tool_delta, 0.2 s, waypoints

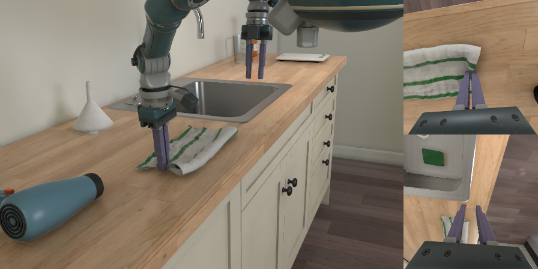R 144 237 1202, -7 99 -15, 91 0 -41, 24. L -94 353 837, 3 100 6, -45 6 -89, 4. Camera 1280, -1 33 95, 100 3 0

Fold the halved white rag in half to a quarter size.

R500500500500500499500 L499458446501500499496
